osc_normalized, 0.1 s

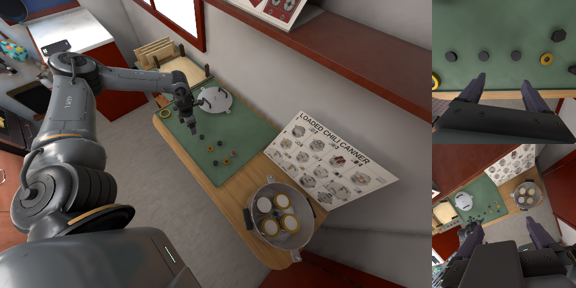R 450 -13 746, 16 11 -98, -31 -94 -16, 94. L 408 473 115, 0 -1 -100, -25 -97 1, 77. Base. Head 47 63. Camera 203 46 788, 31 33 -89, 73 -68 0

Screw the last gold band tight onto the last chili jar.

[0.000, 0.000, 0.000, 0.000, 0.000, 0.000, -1.00, -0.016, 0.160, -0.032, -0.004, -0.002, 0.160, -0.64, 0.000, 0.000, 0.000, 0.000, 0.000]
